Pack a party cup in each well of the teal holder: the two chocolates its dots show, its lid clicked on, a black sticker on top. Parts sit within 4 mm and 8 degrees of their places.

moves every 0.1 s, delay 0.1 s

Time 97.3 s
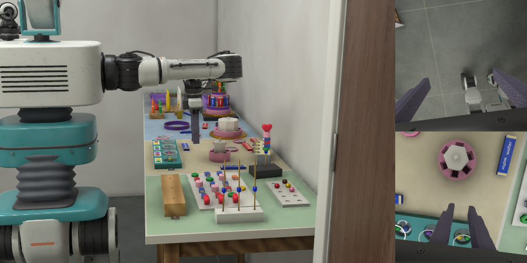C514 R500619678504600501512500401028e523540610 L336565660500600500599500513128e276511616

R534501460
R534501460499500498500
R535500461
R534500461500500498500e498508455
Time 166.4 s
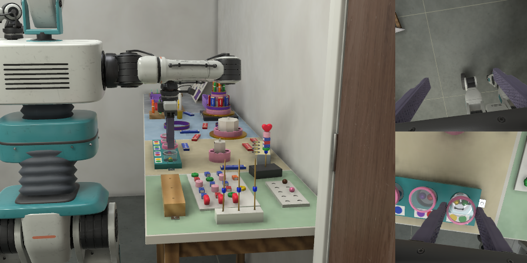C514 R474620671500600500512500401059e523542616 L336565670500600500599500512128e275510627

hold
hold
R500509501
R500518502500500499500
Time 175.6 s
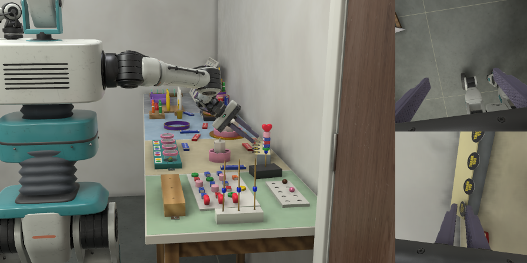C514 R559623704578561490439579508014e509554641 L336565670500600500599500512128e275510627

R500500500500500500496
hold
R500501500500500500497
hold
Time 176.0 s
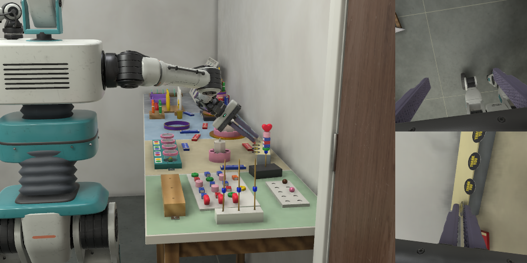C514 R559623704578561490439579508004e509554640 L336565670500600500599500512128e275510627

R500500500500500500497
hold
hold
R497487502
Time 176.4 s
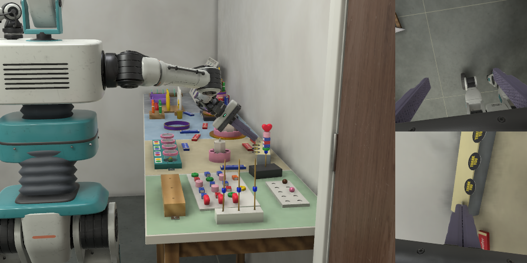C514 R559623704578561490439579508000e509554640 L336565670500600500599500512128e275510627

R491474504500499501500
R479470508501498503500
R467474512501497505500
R458484516500497505500
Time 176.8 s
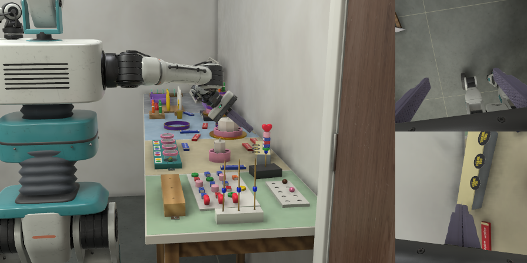C514 R551611707576565493436576507000e510550640 L336565670500600500599500512128e275510627

R453493518500497506500
R451499518500496506500e487496517
R451501518500496506500e486496516
R452501517500496506500e484502517
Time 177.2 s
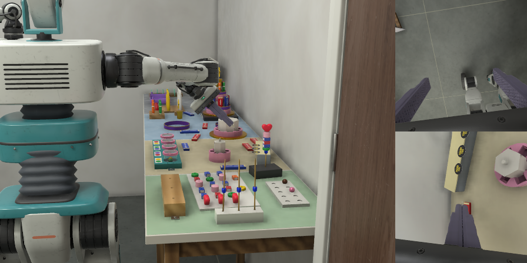C514 R532610714571570497430571503000e507549644 L336565670500600500599500512128e275510627

R452502518500497507500e482502517
R451502518500496507500
R451501518500496506500
R451501518500496506500
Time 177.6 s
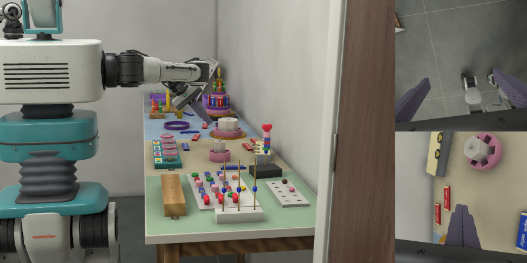C514 R511610722564577501423564499000e499549652 L336565670500600500599500512128e275510627

R452501518500496507500
R452501518500496507500
R451503518500496506500
R452507517499496506500
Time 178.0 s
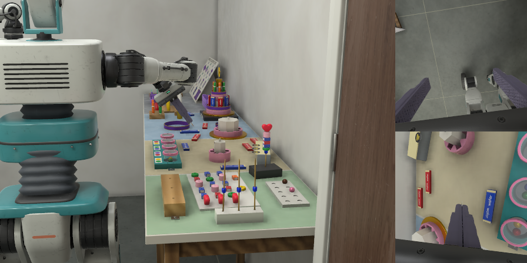C514 R489611729556583504417556494000e489550660 L336565670500600500599500512128e275510627

R456511516499496506500
R469515511500497504500
R483517506500499502500
R494512503
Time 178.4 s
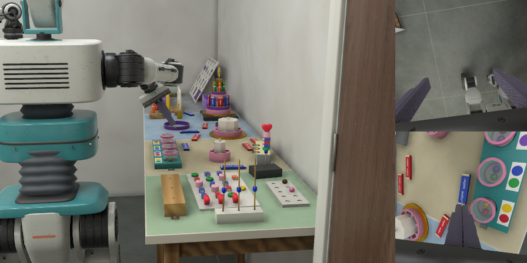C514 R473616735550586505414551490000e476551665 L336565670500600500599500512128e275510627

hold
hold
hold
R500500500
R500500500500500500516
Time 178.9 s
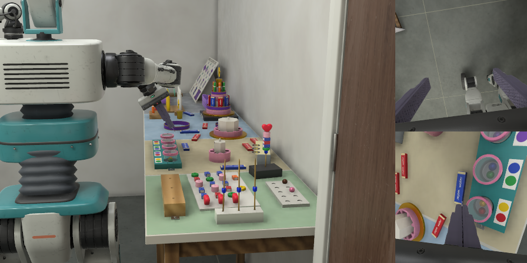C514 R472618736550587506414550490000e474553666 L336565670500600500599500512128e275510627

hold
hold
hold
hold
hold
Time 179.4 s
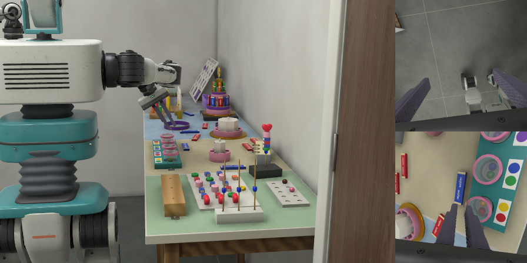C514 R472618736550587505414550490016e474553666 L336565670500600500599500512128e275510627

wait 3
R496504500
R492508500501499501500
R490508499500499506500
R491506499499500511500
R493506499499500513500
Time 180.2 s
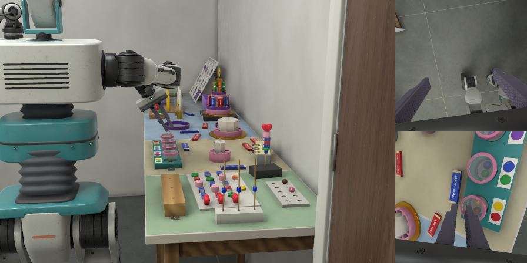C514 R469620735547588506412547489016e474554666 L336565670500600500599500512128e275510627

R493507499499500513500
R493507499498500513500
R494506500498500512500
R496503500499500508500
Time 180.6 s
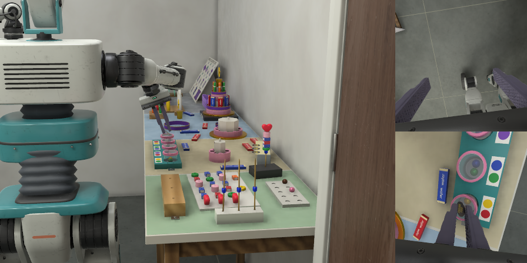C514 R466623735529596504405529489016e478554664 L336565670500600500599500512128e275510627

hold
hold
R499503500499500508500
R497505499498500516500
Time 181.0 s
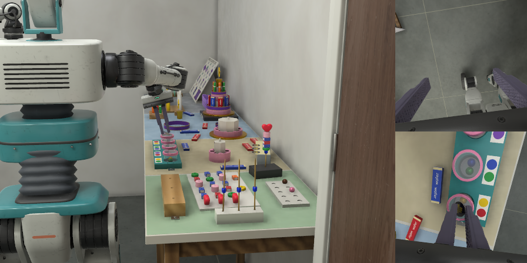C514 R465624735522598503403522488016e479555663 L336565670500600500599500512128e275510627

R499504499498500519500
R498502500498500518500
R499504500498500512500
R500506500
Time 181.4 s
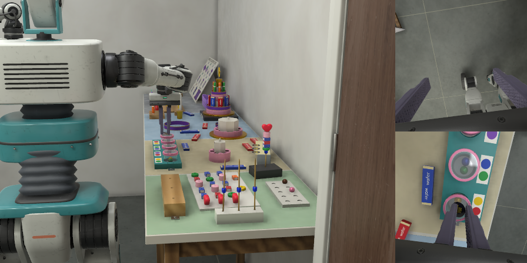C514 R464625735497600500401497488017e483556661 L336565670500600500599500512128e275510627

hold
R500503500
R500498500
R500494500500500500506
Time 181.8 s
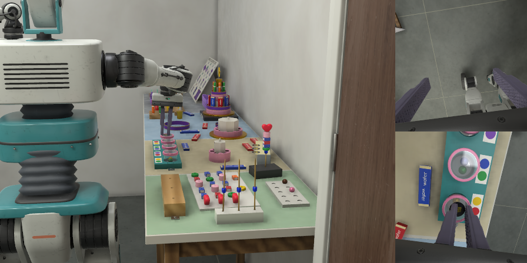C514 R464626735492600499401492488016e483556661 L336565670500600500599500512128e275510627

R500486500
R500481500
R500486500
hold
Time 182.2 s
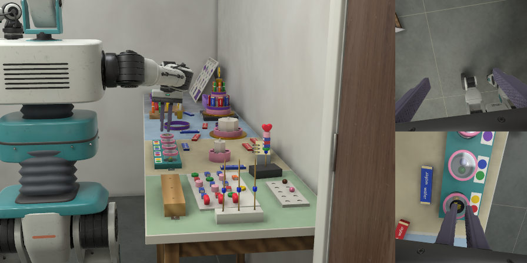C514 R464621735492600499401492488022e484554661 L336565670500600500599500512128e275510627

hold
hold
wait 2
R513497494501501495500
R528494487501503490500
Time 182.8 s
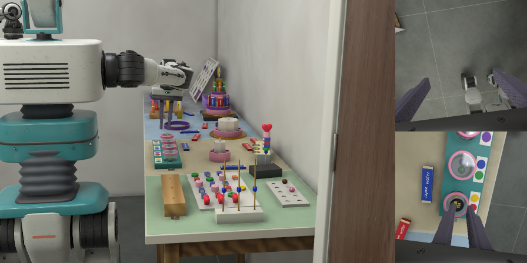C514 R464620735492600499401492488022e484554661 L336565670500600500599500512128e275510627

R541494481501505487500
R547497479501506485500
R550499477500506484500
R550499476500506484500
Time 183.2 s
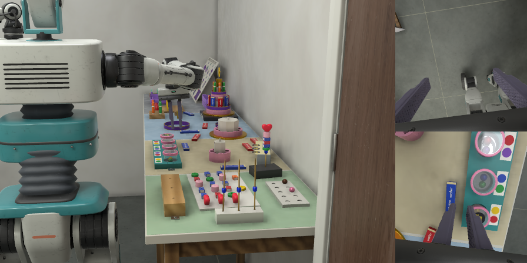C514 R480617728511599501401511495022e495553655 L336565670500600500599500512128e275510627

R550499476500506484500
R550498477499506484500
R550498477499506483500
R550498476499506483500
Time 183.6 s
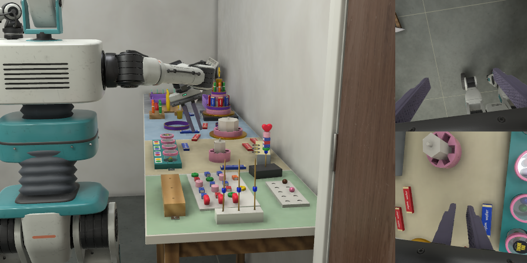C514 R505617716537593499407537504022e506551645 L336565670500600500599500512128e275510627

R550498475498506484500
R549498475497506484500
R549497476497506483500
R548498476498506483500
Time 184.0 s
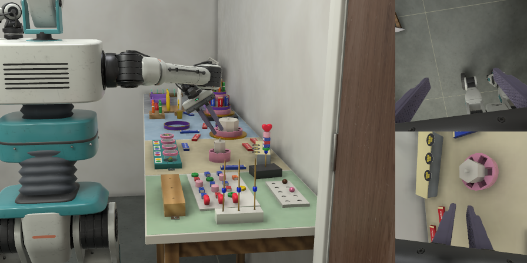C514 R524616707556582493418557510022e510551640 L336565670500600500599500512128e275510627

R547500475497506484500
R544504477497505485500
R533510484498504489500
R519514490499502494500
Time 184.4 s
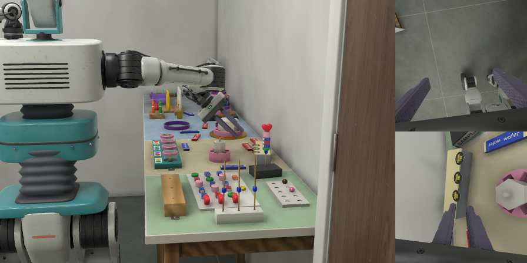C514 R545616696573566485435575514022e512552636 L336565670500600500599500512128e275510627

R508509495499501497500
hold
hold
R505505500
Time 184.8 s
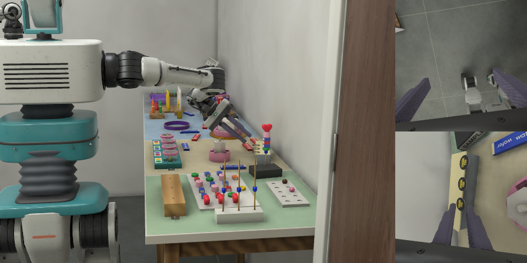C514 R550620693577561482440579514022e512554636 L336565670500600500599500512128e275510627

R510509499
R512510497
R511509497
R510508498
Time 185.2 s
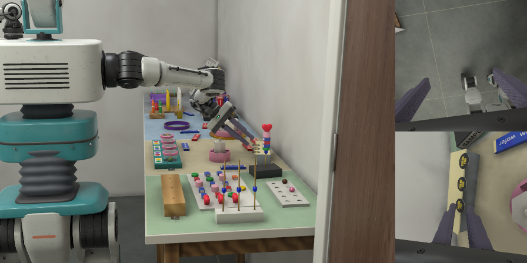C514 R553623693577561482440579514022e512555636 L336565670500600500599500512128e275510627

R508506499
R504503499
R502500499
R501496499
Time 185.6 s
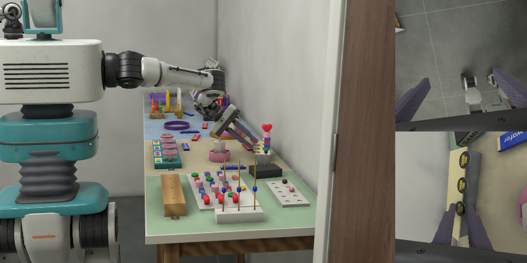C514 R557625692577561482440579514022e512555635 L336565670500600500599500512128e275510627

R500494500500500500495
R501494500
R502494500
hold
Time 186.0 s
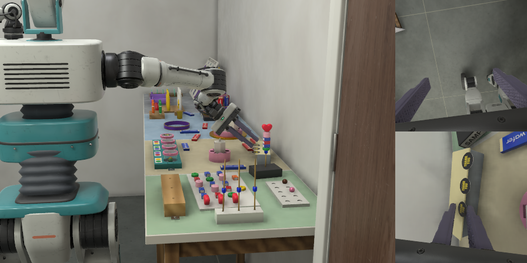C514 R557624692577561482440579514022e513555635 L336565670500600500599500512128e275510627

hold
R500500500500500500495
hold
R500500500500500500497
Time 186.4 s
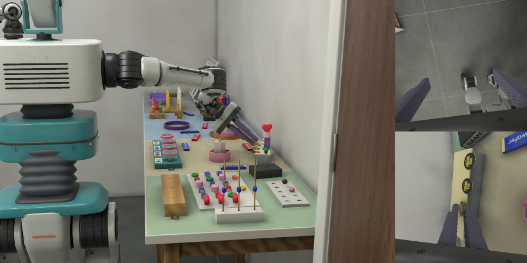C514 R557623692577561482440579514012e513554635 L336565670500600500599500512128e275510627

hold
R500500500500500500497
hold
hold
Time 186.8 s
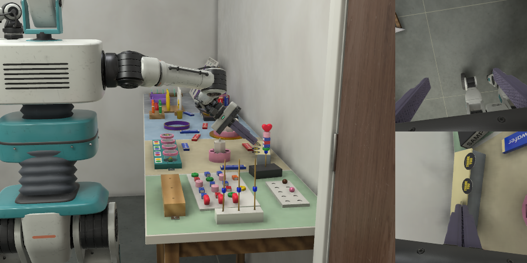C514 R557623692577561482440579514001e513554635 L336565670500600500599500512128e275510627

R496486501500500501500
R491472503501499502500
R477468506501498503500
R463474509501497505500
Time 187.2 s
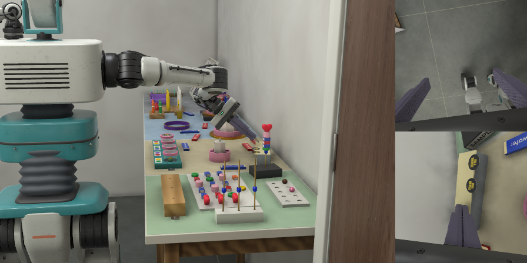C514 R555617693576563483439578514000e514552633 L336565670500600500599500512128e275510627

R454485513501496506500
R450494514501496506500
R448499514501496507500
R448501514501496507500
